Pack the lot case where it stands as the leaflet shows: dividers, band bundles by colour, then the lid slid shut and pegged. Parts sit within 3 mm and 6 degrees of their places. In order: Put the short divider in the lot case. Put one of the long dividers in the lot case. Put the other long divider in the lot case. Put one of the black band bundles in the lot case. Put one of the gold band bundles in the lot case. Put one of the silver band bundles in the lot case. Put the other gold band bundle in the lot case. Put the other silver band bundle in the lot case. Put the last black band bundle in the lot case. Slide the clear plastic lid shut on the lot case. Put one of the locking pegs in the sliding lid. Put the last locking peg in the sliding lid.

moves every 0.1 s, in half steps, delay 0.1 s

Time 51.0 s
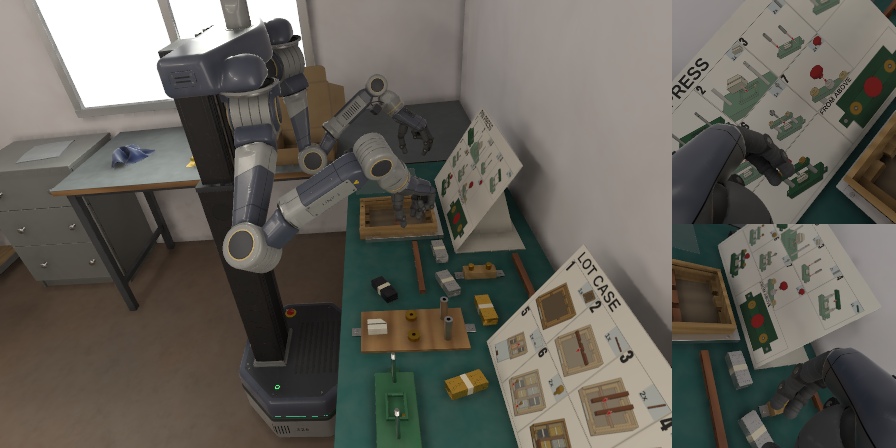C534 R527638457500600501568499573028t515526624i523568626m506568625r490540566l479539560e445622419 L545648570504600498406505534047t515484624i524422625m507422626r490460566l478461559e462645564

R503518521500464500500 L499494514
R503518521502464499500 L498498505
R504518520502462499500
R504518520500462500500
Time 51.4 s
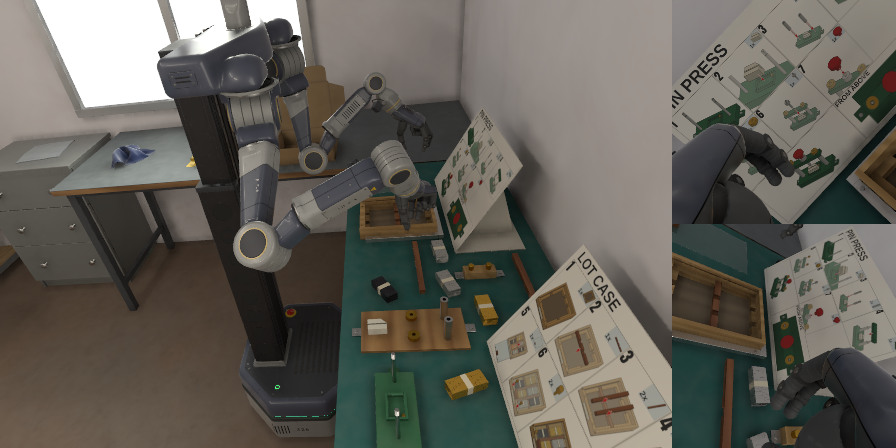C534 R528642461500600502544498590028t515526624i523568626m506568625r490540566l479539560e451621419 L545647572504600498405505530047t515484624i524422625m507422626r490460566l478461559e463645564

R504518520500462500500
R503518519500464500500e533488494
R503518519500464500500e534486495
R504518520502462499500e538490500
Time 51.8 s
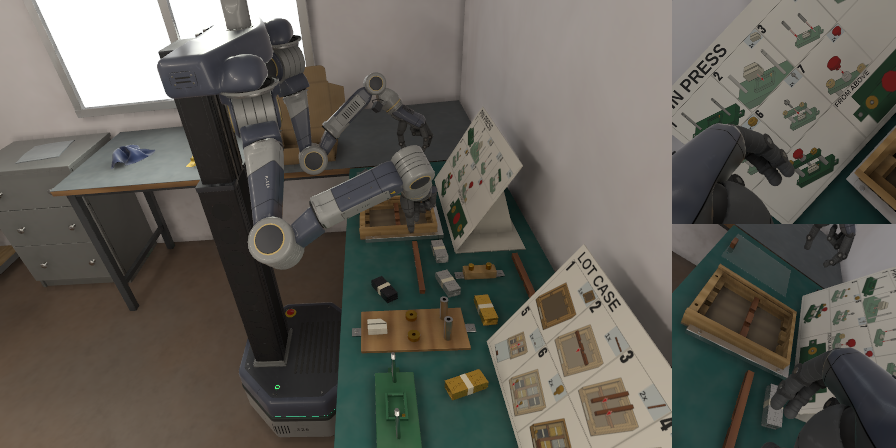C534 R529647465500600502517498598028t515526624i523568626m506568625r490540566l479539560e458619418 L545647572504600498405504530047t515484624i524422625m507422626r490460566l478461559e463645564

R503518521502462499500e539490501
R503518521500464500500
R504516520499464498500
R503518519499462498500
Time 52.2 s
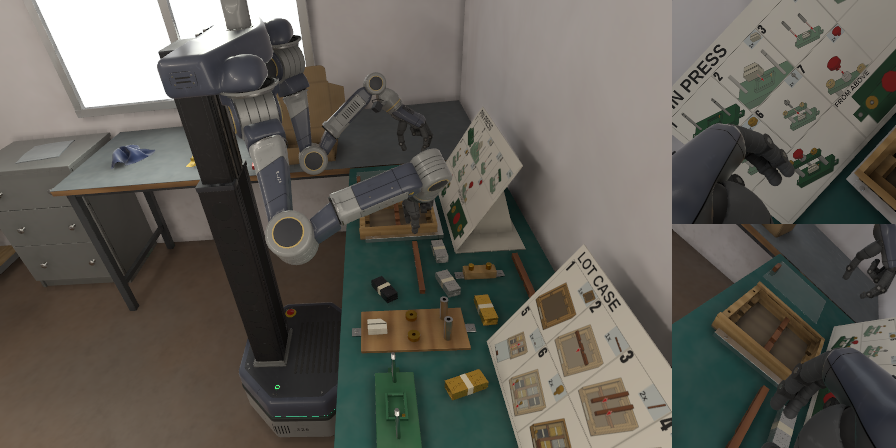C534 R530651469500600502489498599028t515526624i523568626m506568625r490540566l479539560e467617419 L545647572504600498405504530047t515484624i524422625m507422626r490460566l478461559e463645564

R504518520500462500500
R504518520501462502500
R504518520500462500500
R504518520500464500500
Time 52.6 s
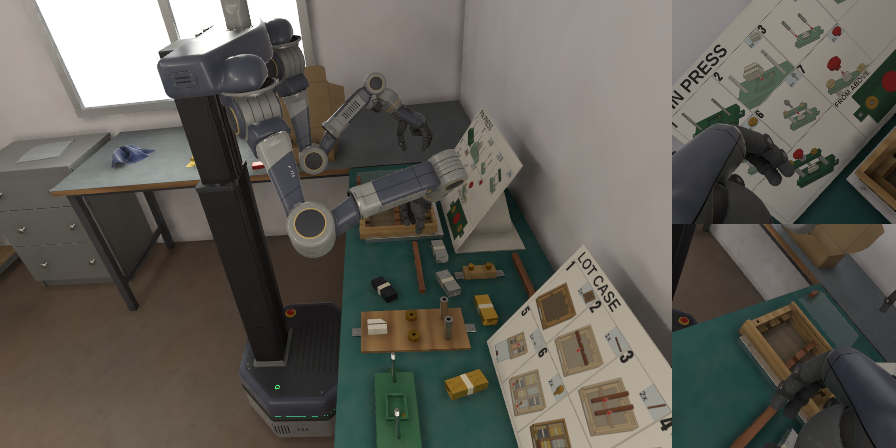C534 R532655473499600502460497592028t515526624i523568626m506568625r490540566l479539560e477615422 L545647572504600498405504530047t515484624i524422625m507422626r490460566l478461559e463645564

R502518520500464500500
R502518520500462500500e544484517
R503518519500462500500e544482519
R505518518500464500500e542486523
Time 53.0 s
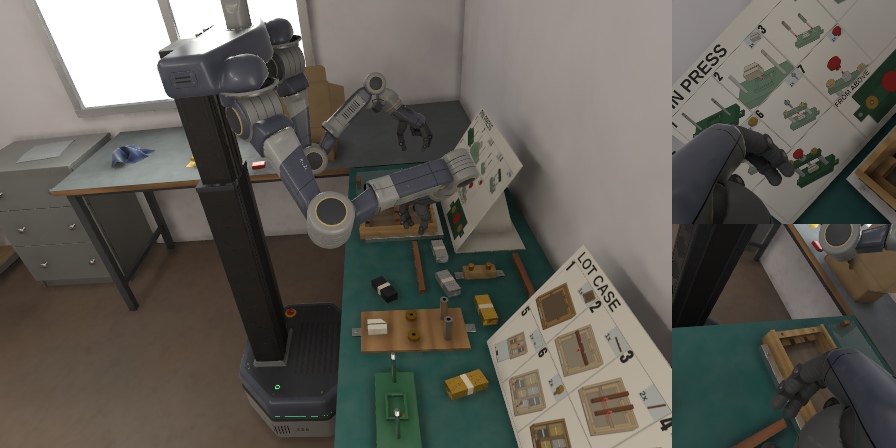C534 R533660477498600502436497577028t515526624i523568626m506568625r490540566l479539560e486612426 L545647572504600498405504530047t515484624i524422625m507422626r490460566l478461559e463645564

R502520517500462500500e539490526
R503520514500462500500e538490527
R502520512500462500500e538490527
R500522513500464500500
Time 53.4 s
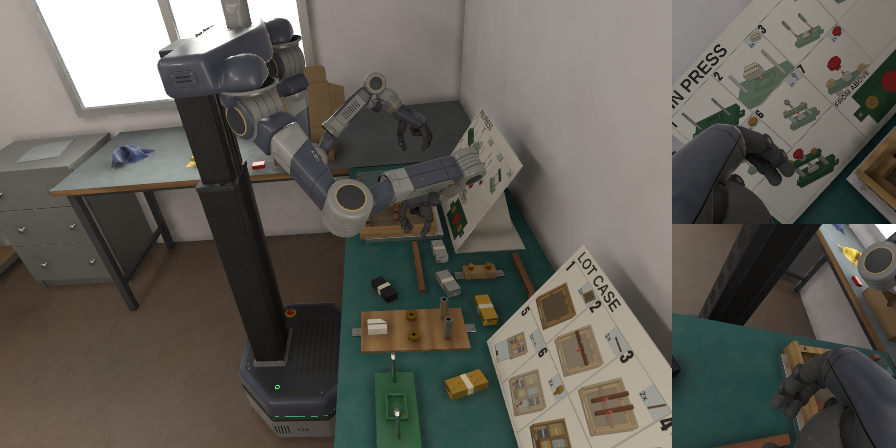C534 R534664480497600502417497556028t515526624i523568626m506568625r490540566l479539560e494610431 L545648572504600498405504530047t515484624i524422625m507422626r490460566l478461559e462645564

R500522513500464500500e536486528
R501522511500462500500e537474526
R502522508500462500500e536478528
R499524507500464500500e528490530
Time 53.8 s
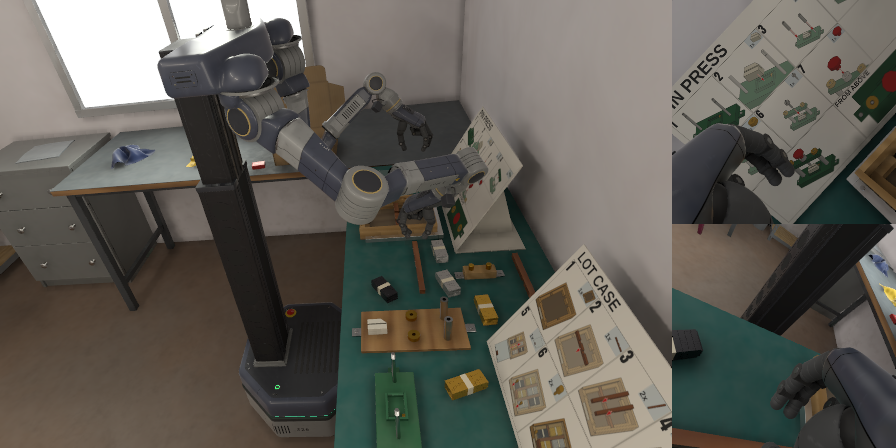C534 R534670482496600501405496530028t515526624i523568626m506568625r490540566l479539560e501606437 L545647572504600498405504530047t515484624i524422625m507422626r490460566l478461559e463645564

R498522505500464500500e523496531
R500522504500468500500e520496528
R499522503500476500500
R498520501500486500500
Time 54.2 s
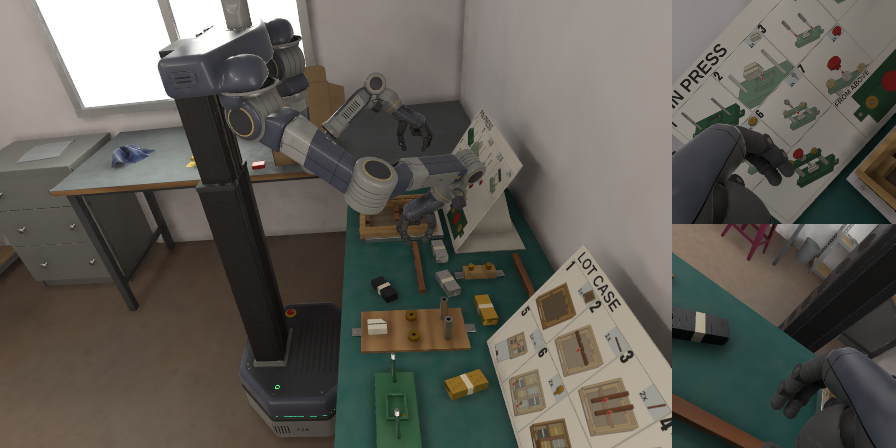C534 R535675483496600500400496507028t515526624i523568626m506568625r490540566l479539560e505605443 L545648572504600498405504530047t515484624i524422625m507422626r490460566l478461559e463645564

R496512502
R498504501
hold
hold
hold
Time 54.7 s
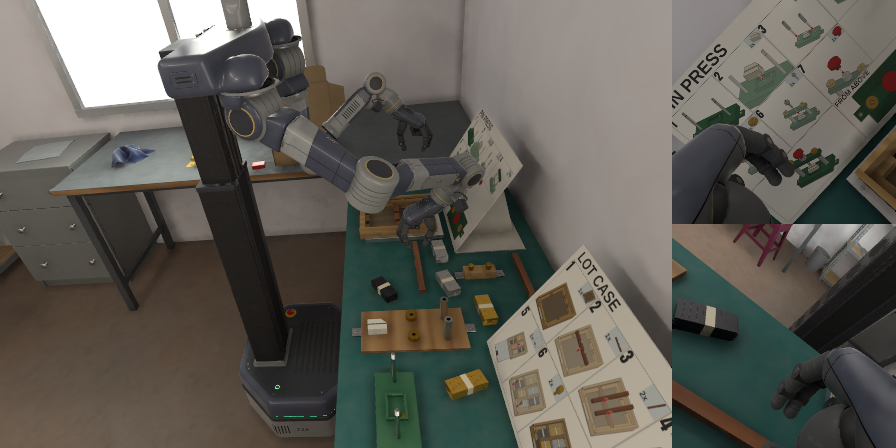C534 R534677483496600500400496505028t515526624i523568626m506568625r490540566l479539560e505606444 L545648572504600498405504530047t515484624i524422625m507422626r490460566l478461559e463645564

hold
R496498502
L497500499
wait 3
R498514501
R500530500
